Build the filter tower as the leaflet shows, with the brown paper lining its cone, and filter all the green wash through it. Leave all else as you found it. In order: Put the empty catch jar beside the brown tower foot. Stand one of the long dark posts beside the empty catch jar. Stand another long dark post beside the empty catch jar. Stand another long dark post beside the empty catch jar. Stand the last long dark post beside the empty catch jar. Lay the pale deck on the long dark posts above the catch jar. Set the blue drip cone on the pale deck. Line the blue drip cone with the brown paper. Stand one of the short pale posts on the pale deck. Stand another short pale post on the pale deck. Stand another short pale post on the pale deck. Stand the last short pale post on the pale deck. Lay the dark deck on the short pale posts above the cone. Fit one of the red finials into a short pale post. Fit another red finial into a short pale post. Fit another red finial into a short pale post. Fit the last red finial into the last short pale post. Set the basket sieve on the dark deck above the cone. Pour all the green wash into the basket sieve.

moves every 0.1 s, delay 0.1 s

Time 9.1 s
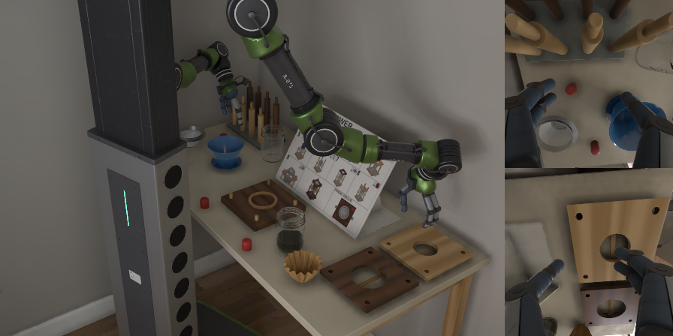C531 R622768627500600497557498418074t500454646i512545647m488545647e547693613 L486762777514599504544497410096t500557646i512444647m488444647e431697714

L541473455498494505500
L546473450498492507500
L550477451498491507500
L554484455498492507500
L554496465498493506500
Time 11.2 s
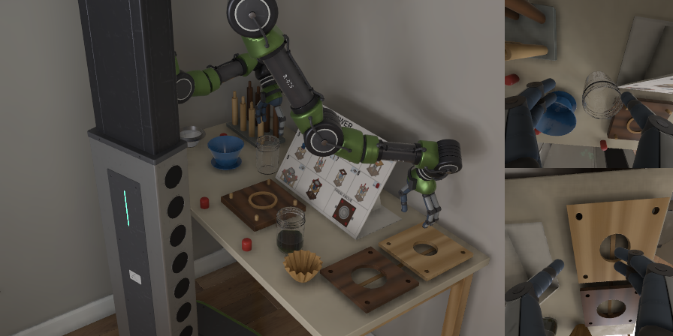C531 R622768627500600497557498418074t500454646i512545647m488545647e547693613 L518754740500600500557500418096t500557646i512444647m488444647e440699701

L493510475
L496509486
L497506493
hold
hold
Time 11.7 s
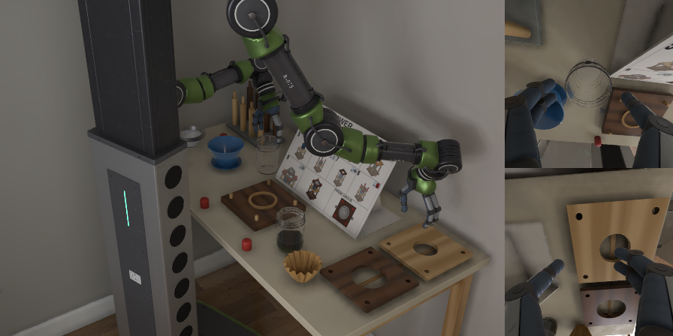C531 R622768627500600497557498418074t500454646i512545647m488545647e547693613 L516757731499600500558500418096t500557646i512444647m488444647e435701695

hold
L498507499
L498514499
L498524499500499499500
L498529499t500496500i500504500m500504500
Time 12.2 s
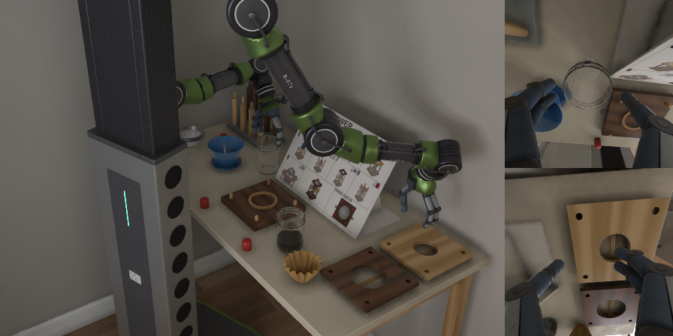C531 R622768627500600497557498418074t500454646i512545647m488545647e547693613 L516759730499600500557500418096t500557646i512444647m488444647e435701695

L498528499i500505500m500505500
L498524499t500495500i500505500m500505500
L498515499t500495500i500505500m500505500
Lt500495500i500505500m500505500
Lt500495500i500505500m500505500
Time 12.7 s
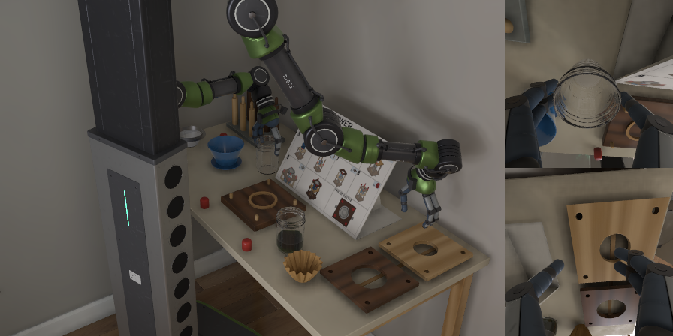C531 R622768627500600497557498418074t500454646i512545647m488545647e547693613 L516769730500600499558499419084t500551646i512450647m488450647e435701695

Lt500495500i500505500m500505500
L499500500t500495500i500501500m500505500
Lt500495500m500505500
Lt500499500i500501500m500501500
Lt500487499i500511500m500510500
Lt500475495i500521498m500520498
Lt500465492i500527497m500528496
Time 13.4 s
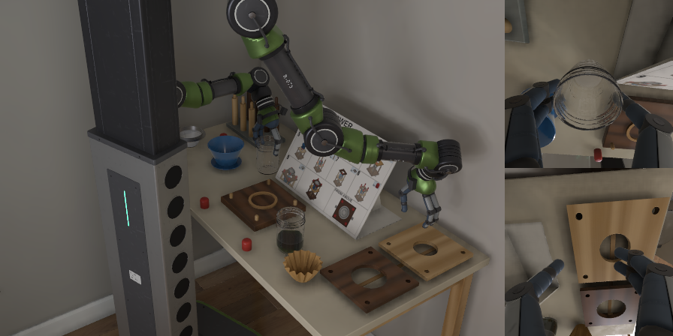C531 R622768627500600497557498418074t500454646i512545647m488545647e547693613 L516769730500600500558500419073t500545645i512454647m488455647e435701695

Li500527496
L498498500t500466492i500529496m500530495
L498490500
L497479498500501500500
L494464489500502500500
L489455477500504501500
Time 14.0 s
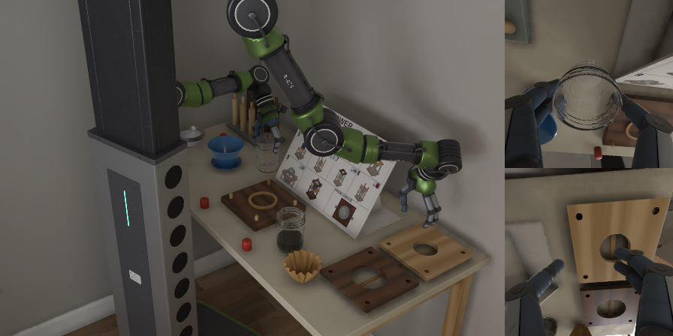C531 R622768627500600497557498418074t500454646i512545647m488545647e547693613 L515766730500600500558500418071t500543645i512455647m488456647e435701695

L487453460500507501500
L487458446500509500500
L489468435500510500500
L492477429500510499500
L495485426500510500500
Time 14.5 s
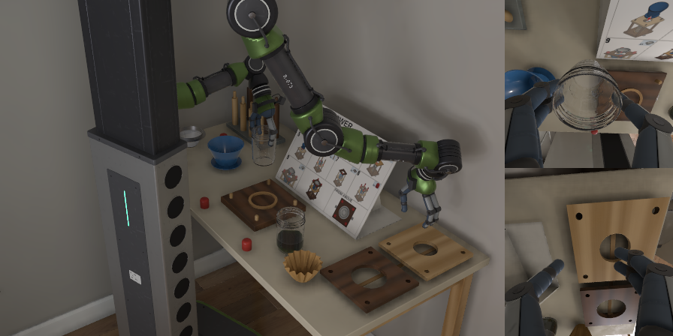C531 R622768627500600497557498418074t500454646i512545647m488545647e547693613 L512751713500600500550500413071t500543645i512455647m488456647e428703688

L497491424499511500500
L498500424499511500500
L498508426499510500500
L499518435499509499500
L499526448499507499500
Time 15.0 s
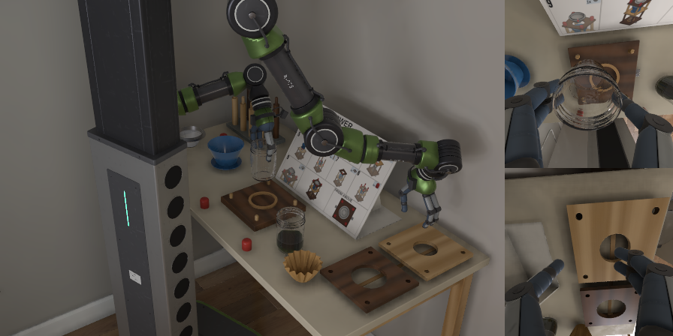C531 R622768627500600497557498418074t500454646i512545647m488545647e547693613 L511750685500600500538501407071t500543645i512455647m488456647e421704682

L499529465
L499526480
L499518491500501500500
hold
hold
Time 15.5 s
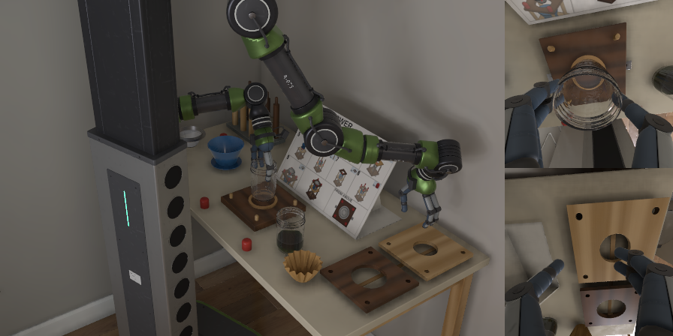C531 R622768627500600497557498418074t500454646i512545647m488545647e547693613 L511759673500600500533500406071t500543645i512455647m488456647e419704681

hold
hold
L498503500
L497508500499500499500
L496511500
L497511500t500474495i500522497m500522497
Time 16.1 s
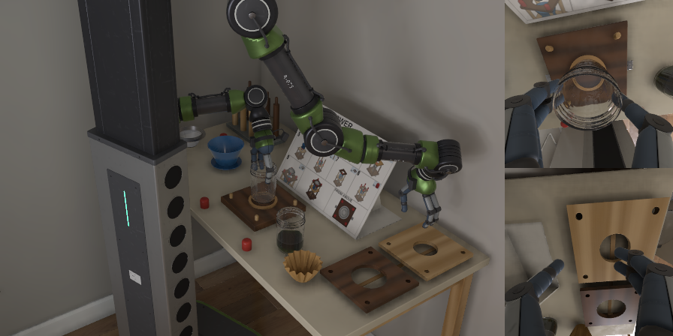C531 R622768627500600497557498418074t500454646i512545647m488545647e547693613 L511761673500600500532500405071t500543645i512455647m488456647e419704681

L498508499t500491499i500508500m500508500
Lt500501500i500499500m500499500
L499501499t500502500i500498500m500498500
Lt500503500i500497500m500497500
L498501500500500500500t500503500i500496500m500496500
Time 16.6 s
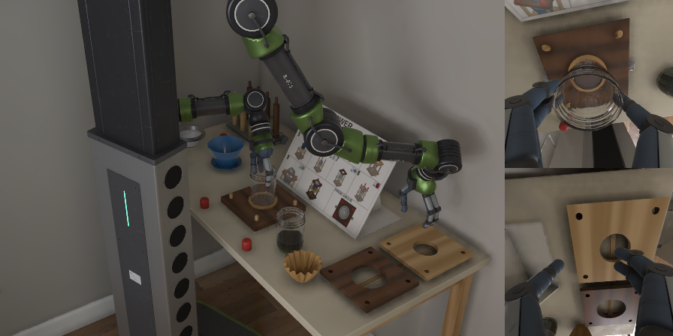C531 R622768627500600497557498418074t500454646i512545647m488545647e547693613 L511764673501600499532499405076t500546645i512452647m488453647e418704681

L498499500t500510500i500491500m500491500
L498491500t500509500i500494500m500494500
L499480500t500506500i500497500
L499469502
L499461506500498500500
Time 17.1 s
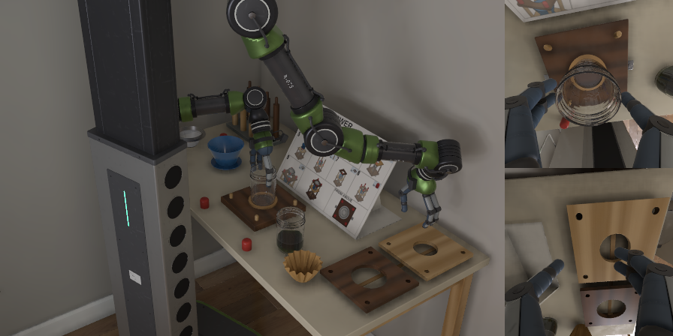C531 R622768627500600497557498418074t500454646i512545647m488545647e547693613 L510760673501600499532499405092t500555645i512446647m488447647e418705681

L501456519500494500500
L503455534500489500500
L505459551500484500500
L506466563500481500500
L507475570500478500500
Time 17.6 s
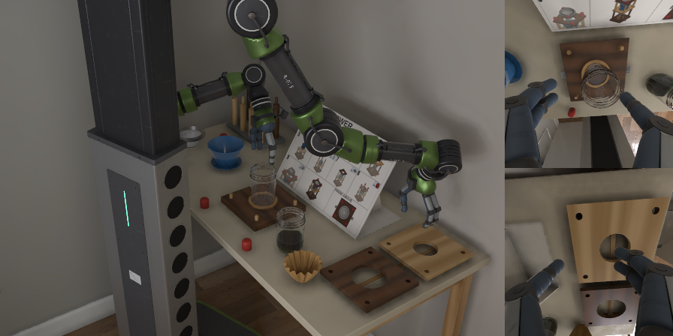C531 R622768627500600497557498418074t500454646i512545647m488545647e547693613 L512745683501600499543499410092t500555645i512446647m488447647e420704682

L507482574501477501500t500494501i500504500m500504500
L507487576501476501500t500487501i500512500m500512500
L507490576501476501500t500487500
L508490577501477500500t500489500i500512500m500512500
L507491577501477500500t500489500i500512500m500512500
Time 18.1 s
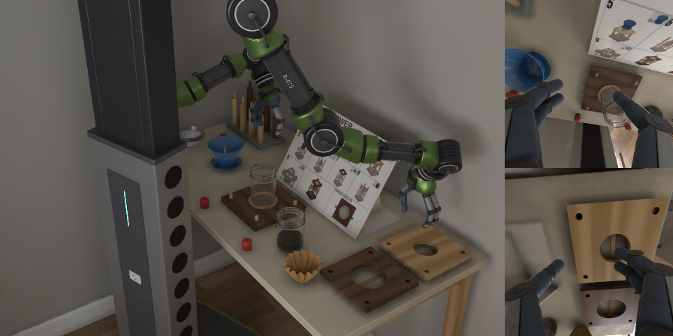C531 R622768627500600497557498418074t500454646i512545647m488545647e547693613 L516739714500600499570499429068t500542646i512457647m488458647e429703688

L507491577501477500500t500488500i500512500m500512500
L507492577501477500500t500488500i500512500m500512500
L508492577501477500500t500497499i500503499m500503499
L508492577501476500500t500487497i500511498m500511498
L508492577501476500500t500499500i500502500m500501500
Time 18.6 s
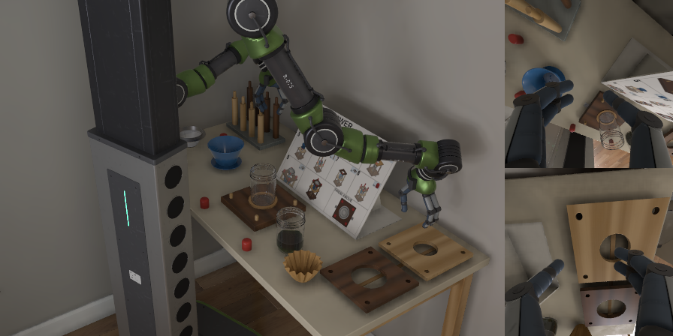C531 R622768627500600497557498418074t500454646i512545647m488545647e547693613 L519736741500600499587500451044t500530645i512469646m488470646e436701697

L508494576501476499500t500487497i500510498m500510498
L508499576501477499500t500502501i500500501m500500501
L507504575501478500500t500493498i500505499m500505499
L506511568501481500500t500505502i500498501m500497501
L505516559501485500500m500498501
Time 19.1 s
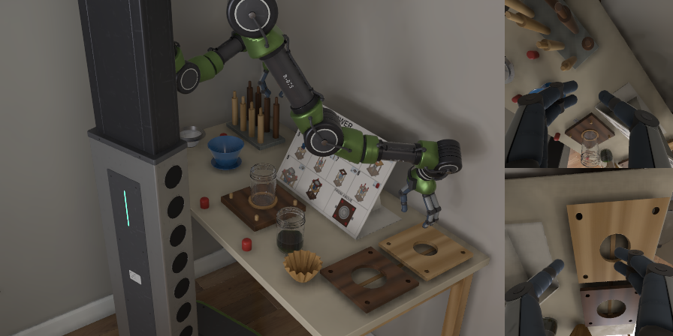C531 R622768627500600497557498418074t500454646i512545647m488545647e547693613 L523736773500600499598500482028t500522644i512477646m488477646e447692714

L503519543501490499500
L502518529
L500513516
Lt500501500
L499503503
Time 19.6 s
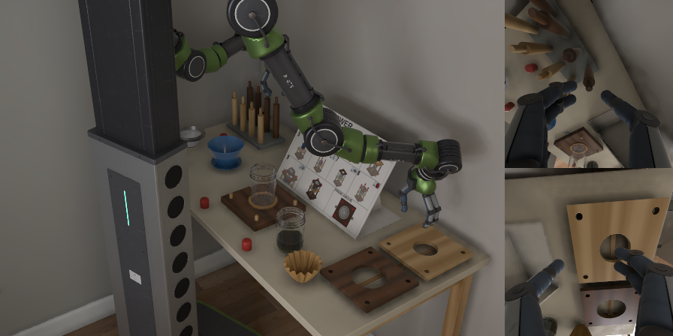C531 R622768627500600497557498418074t500454646i512545647m488545647e547693613 L525742785500600500600500491035t500526646i512475646m488474647e450688721

L499501501500500500500
L499500500
hold
L499501499
L501509498
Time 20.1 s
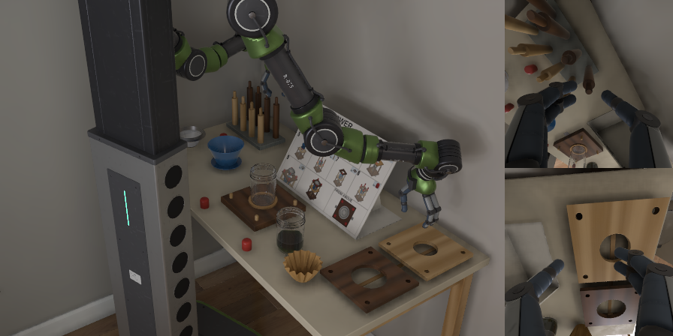C531 R622768627500600497557498418074t500454646i512545647m488545647e547693613 L525743785500600500600500491036t500527646i512475646m488474647e450688721

L502519496
L502530496501500501500
L501536497t500495500i500503501m500505500
L499536499i500504501
L499530500t500495500i500505500m500505500
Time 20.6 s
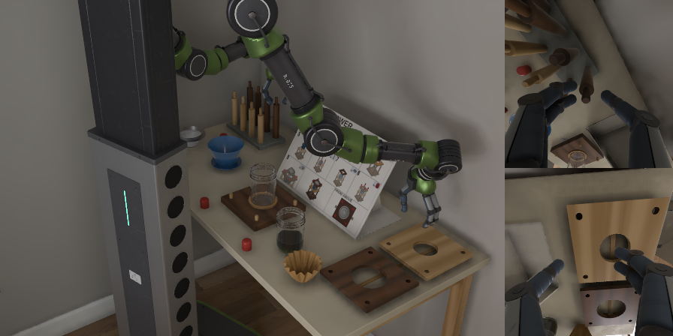C531 R622768627500600497557498418074t500454646i512545647m488545647e547693613 L526752784499600500600501491033t500525646i512475647m488476647e451687721

L498520500t500495500i500506500m500505500
Lt500495500i500506500m500505500
Lt500495500i500505500m500505500
Lt500495500i500506500m500505500
Lt500495500i500506500m500505500
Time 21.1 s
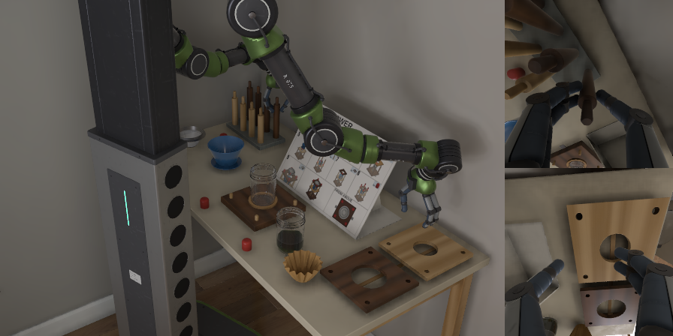C531 R622768627500600497557498418074t500454646i512545647m488545647e547693613 L525758784499600501600501491018t500518646i512483647m488483647e451687722

Lt500497499i500503499m500502499
Lt500492496i500506497m500506497
L499498499t500486493i500510495m500510495
L499490500t500485493i500512495m500512495
L499479498
L498466491500501499500t500487495
L496457480500502499500
L493455464500505500500
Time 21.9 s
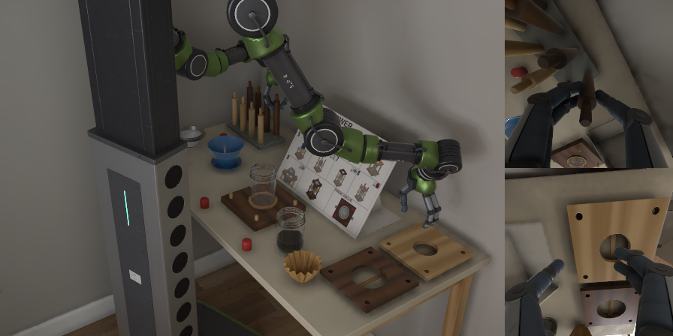C531 R622768627500600497557498418074t500454646i512545647m488545647e547693613 L526754784499600501600501491014t500516644i512485646m488484646e451688721

L490457448500507500500
L489463436499510501500
L488468429499510501500
L487473426499511501500
L487478424499511501500
